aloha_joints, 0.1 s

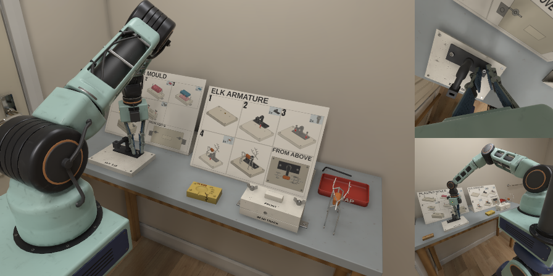R joints -2 62 43 84 -49 54 -168, 529 273 49, 0 -1 -100, 74 -68 0, 16. Torso joints 417. Camera -207 -438 636, 77 43 -48, 50 -87 2
[-0.032, 1.082, 0.752, 1.469, -0.847, 0.943, -2.933, 0.11, 0.417]

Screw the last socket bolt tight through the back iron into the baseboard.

[-0.036, 1.081, 0.741, 1.462, -0.824, 0.944, -2.874, 0.00, 0.417]
